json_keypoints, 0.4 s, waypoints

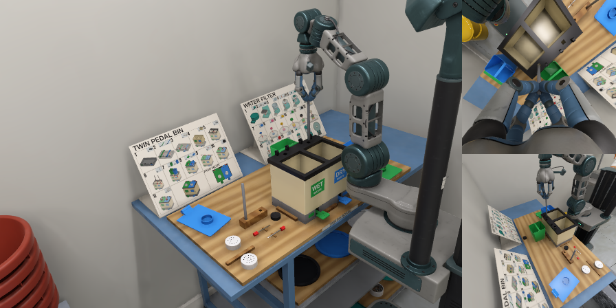R 493 -7 404, 0 0 -100, 100 1 0, 4, tips 0 -11 157, 12 0 156, 0 12 157, -11 0 157. Base. Camera -431 1003 926, 72 -50 -48, -61 -79 -10
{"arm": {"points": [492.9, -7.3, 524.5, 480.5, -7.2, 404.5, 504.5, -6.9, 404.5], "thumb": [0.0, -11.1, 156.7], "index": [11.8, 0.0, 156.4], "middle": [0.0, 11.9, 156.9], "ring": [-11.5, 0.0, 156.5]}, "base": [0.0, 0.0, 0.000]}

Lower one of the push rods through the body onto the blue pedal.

{"arm": {"points": [491.2, -4.2, 410.5, 481.7, -4.7, 290.5, 501.7, -4.7, 290.5], "thumb": [0.0, -0.7, 151.3], "index": [-4.7, 0.0, 146.6], "middle": [0.0, -5.9, 146.2], "ring": [5.0, 0.0, 146.8]}}
